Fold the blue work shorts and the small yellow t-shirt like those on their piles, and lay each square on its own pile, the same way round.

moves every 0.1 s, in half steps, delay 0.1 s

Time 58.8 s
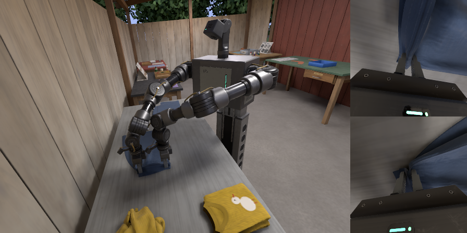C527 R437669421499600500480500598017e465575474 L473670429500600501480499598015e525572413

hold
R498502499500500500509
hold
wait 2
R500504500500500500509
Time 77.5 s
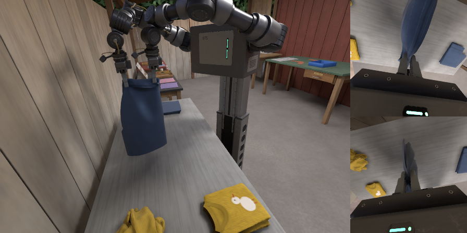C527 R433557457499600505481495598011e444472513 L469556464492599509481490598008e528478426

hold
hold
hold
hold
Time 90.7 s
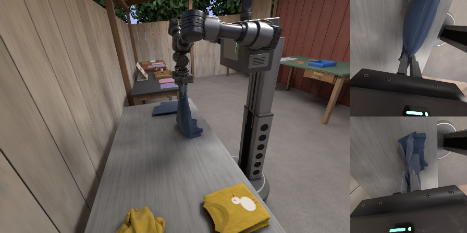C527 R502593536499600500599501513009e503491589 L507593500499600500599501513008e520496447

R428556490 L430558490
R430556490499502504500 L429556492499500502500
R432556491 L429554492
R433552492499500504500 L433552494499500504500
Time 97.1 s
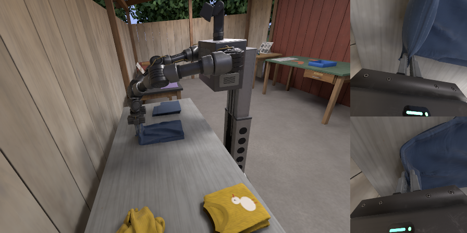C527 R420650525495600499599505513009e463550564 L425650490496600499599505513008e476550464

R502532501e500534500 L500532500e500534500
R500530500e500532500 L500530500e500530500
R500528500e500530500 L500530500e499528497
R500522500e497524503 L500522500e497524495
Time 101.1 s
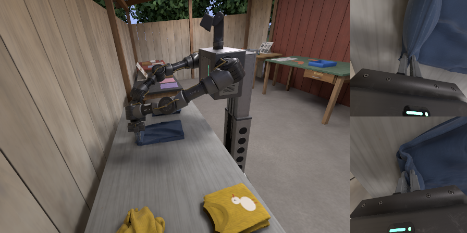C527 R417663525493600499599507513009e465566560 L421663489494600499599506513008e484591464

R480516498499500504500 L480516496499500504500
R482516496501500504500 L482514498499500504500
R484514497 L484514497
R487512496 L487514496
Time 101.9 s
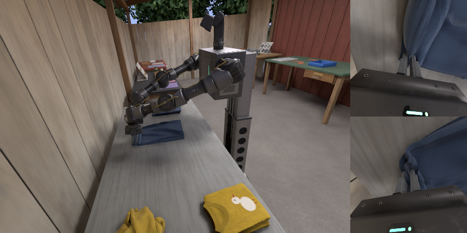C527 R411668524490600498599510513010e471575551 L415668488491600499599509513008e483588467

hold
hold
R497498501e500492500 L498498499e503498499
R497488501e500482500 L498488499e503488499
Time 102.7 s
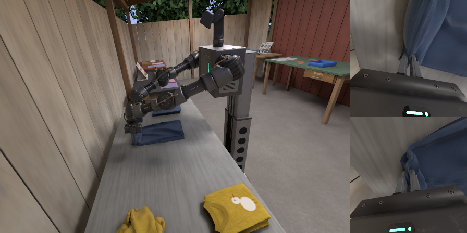C527 R411665524490599498599510513009e471572551 L415665488490600499599510513008e483585467

hold
hold
hold
B505500500
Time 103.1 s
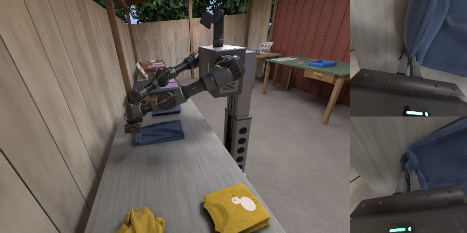C527 R410665524490600498599510513009e471572551 L415665488490600499599510513008e483585467

B517500500
B531500500
B538500500
B534500500
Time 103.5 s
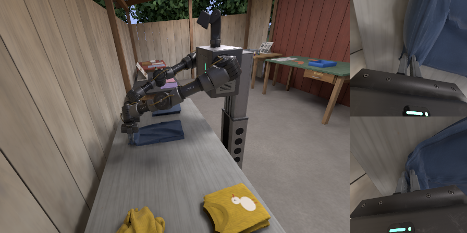C527 R402664523490599498599511513009e465572550 L407664487490599499599510513008e477585466

B521500499
hold
hold
hold
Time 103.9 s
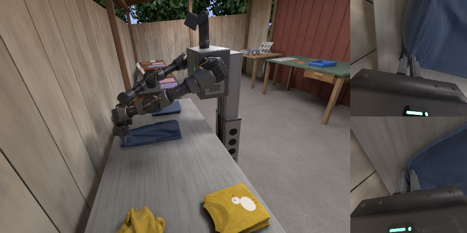C527 R391667522492600499599508513009e455572549 L396667486492600499599509513008e467586464

hold
Re506510494
hold
hold
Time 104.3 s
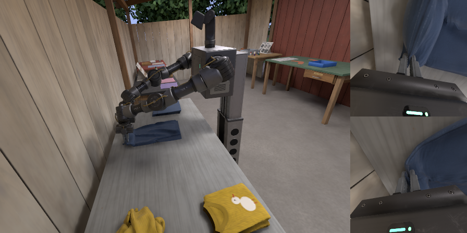C527 R396663522489599498599511513009e455571549 L401663487489599499599511513008e468586464

hold
hold
hold
hold
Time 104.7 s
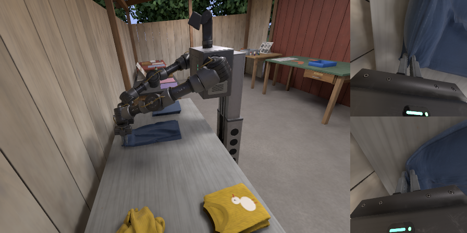C527 R394665522490600499599510513009e455572549 L399665486490600499599510513008e467585465

hold
hold
hold
hold
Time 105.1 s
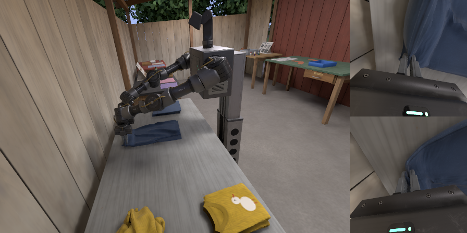C527 R394665522490600499599510513009e455572549 L399665486490600499599510513008e467585465

hold
hold
hold
R500504500 L500504500
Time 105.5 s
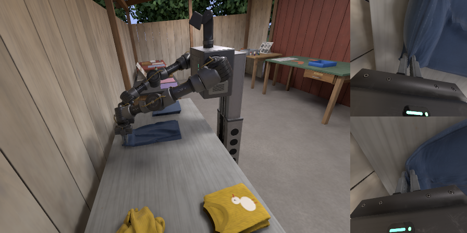C527 R394665522490599498599510513009e455572549 L399665487490600499599510513008e467585465

R502506501 L502506501
R504508501 L504508501
R504510501 L504508501
R502510501 L503508499
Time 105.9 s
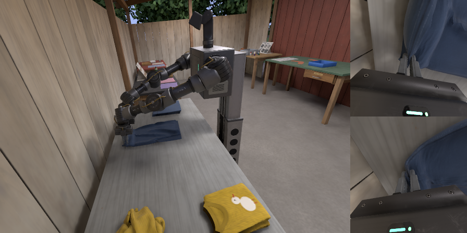C527 R395666522490600498599510513009e456573549 L399666487490600499599510513008e467586465

R502508501500500500510 L503506499500500500503
hold
R502500501500500500511 L500500500500500500515
hold
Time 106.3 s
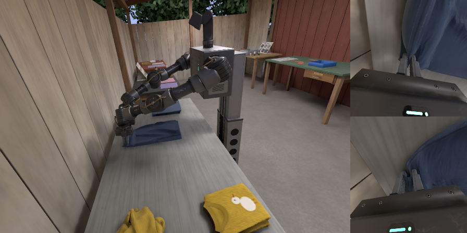C527 R395667522490600498599510513023e456574549 L400668487490600499599510513017e468587465

R500498500
hold
R500498500500500500512 L502498501500500500512
hold
R500498500500500500512 L500498500500500500511
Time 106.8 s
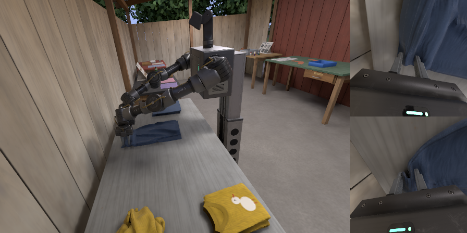C527 R395667522490600498599510513035e456574549 L400667487490600499599510513035e468586465

R500498500 L500498500
R500498500500500500512 L500496500500500500512
R500498500
R500498500500500500511 L500498500500500500512
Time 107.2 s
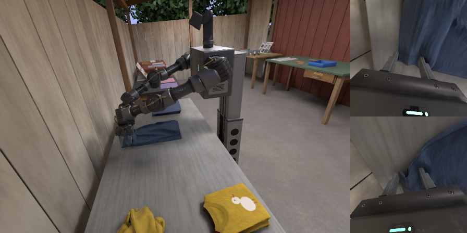C527 R395667522490600498599510513059e456574549 L400667487490600499599510513058e468586465

hold
hold
hold
hold
R502492501501500498500 L502492501
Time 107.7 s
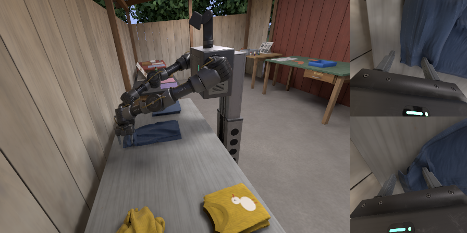C527 R395667522490600498599510513070e456573549 L400667487490600499599510513070e468586465

R504482501501500498504 L504484501501500498504
R506474500501500496500 L506474500499500496500
R506470502501500496506 L506470500499500496506
R508470500499500496500 L508470502501500496500
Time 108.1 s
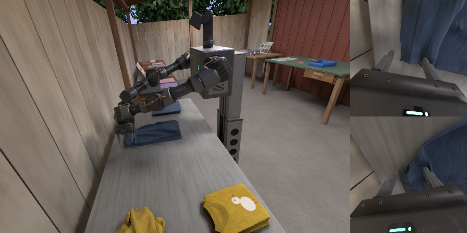C527 R396663523492600499599508513075e454571550 L400663487492600499599508513076e467585464

R508474502499500496500 L508474500501500496500
R511482504501500496500 L510482501499500496500
R516490501501500496504 L514488502499500496504
R520492502501500496500 L522492505502500494500
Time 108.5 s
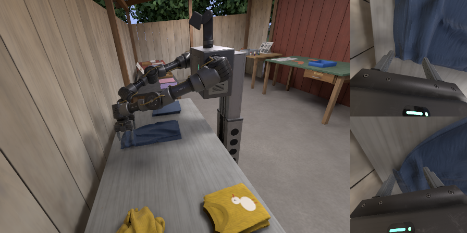C527 R398658523495600499599505513079e452565553 L402658487495600499599505513080e466583464

R522492503501500496500 L526494504
R525494501501500496500 L526496504501500496500
R525496501499500496504 L524496503499500496504
R519496500499500496500 L518496504499500496500
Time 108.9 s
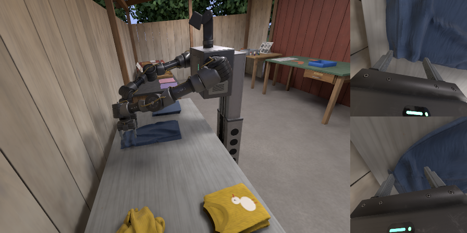C527 R403657523498600500599502513083e449562557 L407657488498600500599502513084e467585463

R512496502501500496500 L513498504501500496500
hold
L503500499501500498500
hold
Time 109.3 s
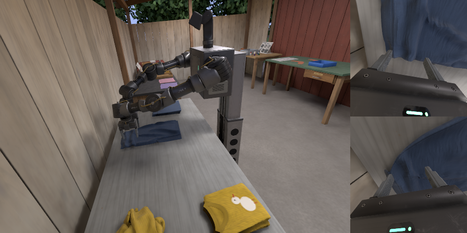C527 R405656523500600500599500513084e449560559 L409657488500600500599500513084e467585463

hold
hold
hold
R496502499499500504488 L496500499498500506488
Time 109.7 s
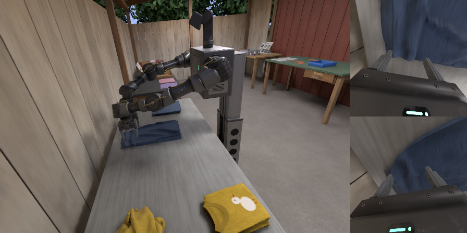C527 R405656523500600500599500513084e449561559 L409657488500600500599500513084e467584463

R492502498497498510476 L492502498498498512476
R486502498498498514500 L489504496498498512500
R479502493498498514480 L483504495498498512484
R476504490498498514500 L478504495498498514500
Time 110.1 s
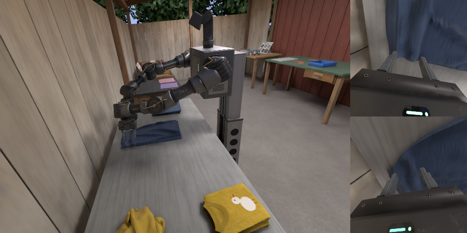C527 R402657523492600499599508514053e447560562 L407657488493600499599507514053e469588462

R472506489498498514488 L477506495498498514488
R469508490498498514500 L475506494498498514500
R469508490496498513488 L473508493498498514488
R471506491496498513500 L473506493498498514500
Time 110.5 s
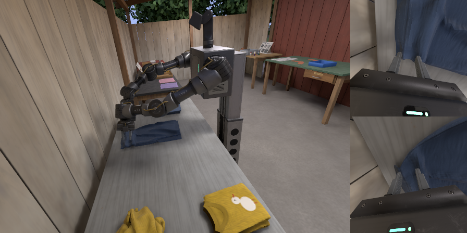C527 R396658521483598497597518515029e448562561 L402658487483598497597517515029e470592459

R471506493498498514488 L475504494498498514488
R473506492498498514500 L478504495498498514500
R477504493498498514488 L481504494498498514488
R483502495498498514500 L485502495498498514500
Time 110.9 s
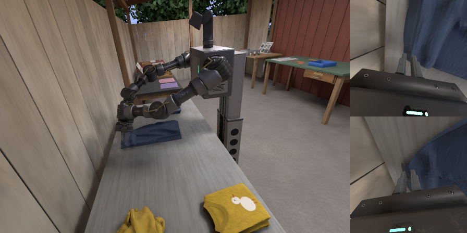C527 R391660519473596494595527516005e449564561 L397659485473596495595527516005e472595457

R489502496498498512500 L488500498498498512500
R494500498498500508500 L496500501500498508500
hold
hold
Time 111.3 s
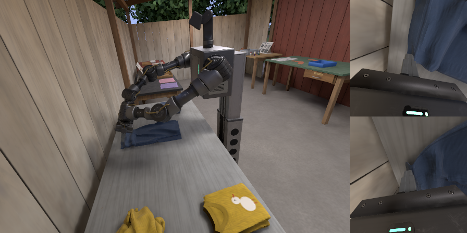C527 R388660518467594493593534516000e448564563 L395660485467594493592534517000e474598454

hold
hold
Le490484497
Le482468492
Le477460493
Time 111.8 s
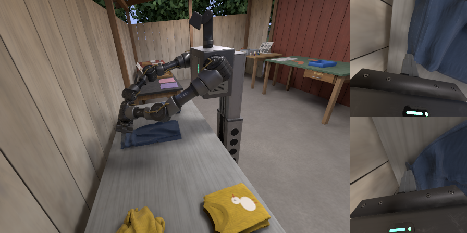C527 R388660518467594493593534516000e448564563 L395660485466594493592534517000e473597454

Le477458493
Le478458497
Le479460500
Le481460500
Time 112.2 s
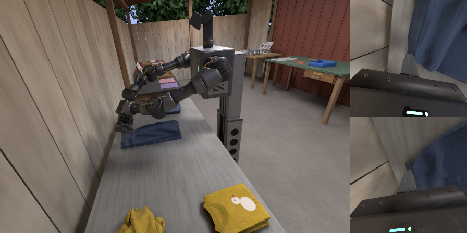C527 R388660518467594493593534516000e448564563 L395660485466594493592534517000e469588452

Le482460503
Le484460503
Le486462506
Le488466505
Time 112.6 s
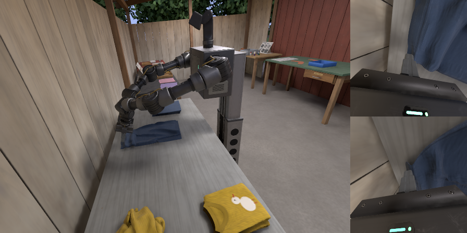C527 R388660518467594493593534516000e448564563 L395660485466594493592534517000e465580452

Le487464507
Le486460510
Le488460513
Le489464513
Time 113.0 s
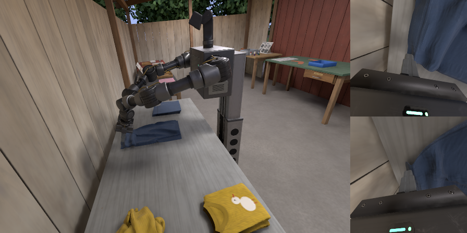C527 R388660518467594493593534516000e448564563 L395660485466594493592534517000e463572454

L500500500e491464516
Le490464520
Le492466518
hold
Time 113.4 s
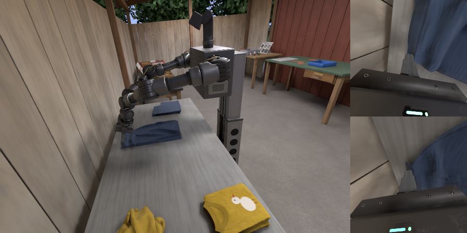C527 R388660518467594493593534516000e448564563 L395660485467594493592534517000e461564457

hold
hold
hold
hold
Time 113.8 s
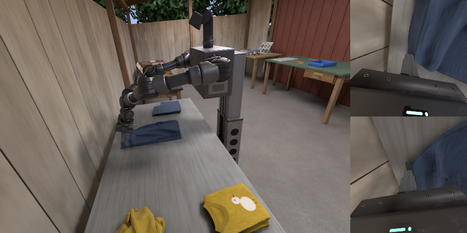C527 R388660518467594493593534516000e448564563 L395660485467594493592534517000e460562458

R500498500 L500498500
Re497498501 Le499498497
Re494500505 Le497500495
Re493504508 Le496504492
R500498500e493506510 Le497504491
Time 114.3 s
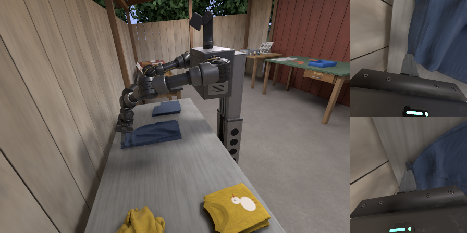C527 R388660518466594493593534516000e447564563 L395660485466594494592534517000e460562458

Re493506510 L502498501e497508491
Re494508511 Le497508491
Re495508509 Le499510491
Re496508507 Le498510493
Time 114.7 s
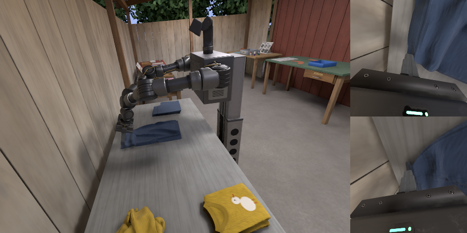C527 R388660518466594493593534516000e446566565 L395660485466594494592534517000e459564455

Re496508507 Le500510494
Re498510508 Le498508493
Re498510508 Le500510494
Re498510508 L500500500e502512494
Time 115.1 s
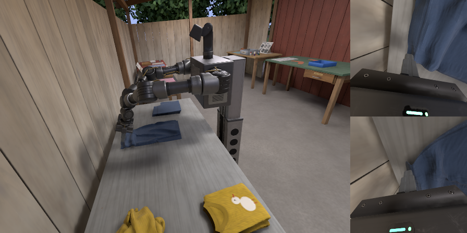C527 R388660518466594493593534516000e445568567 L395660485466594494592534517000e459566454

R501500498e498512506 Le501514496
Re499512504 Le501512496
R500500500e499508504 L500500500e501508498
Re499504502 Le500506500
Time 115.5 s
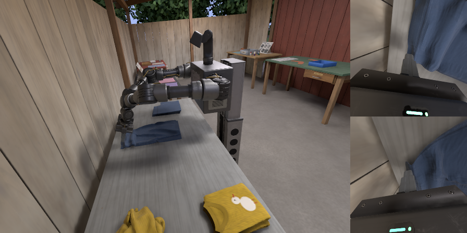C527 R388660518467594493593534516000e445570568 L395660485466594493592534517000e459568452

hold
hold
hold
hold
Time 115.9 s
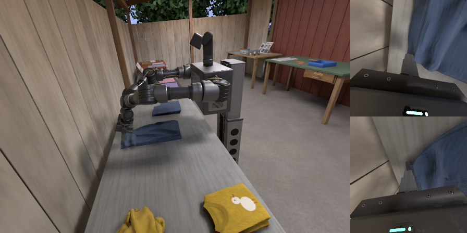C527 R388660518467594493593534516000e445571569 L395660485467594493592534517000e460569452

R500504500 L500504500
R500506500 L500506500
R502510501 L500510500
R502514501 L502512501
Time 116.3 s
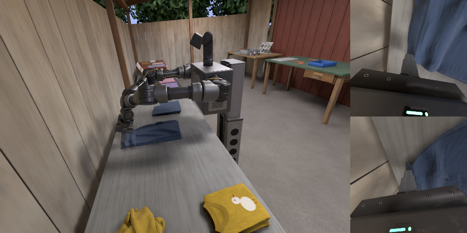C527 R388661518467594493593534516000e445571569 L395661485467594494592534517000e459569452

R502518501 L502516501
R500518500 L500518500
R500518500 L500520500
R500518500 L502520501
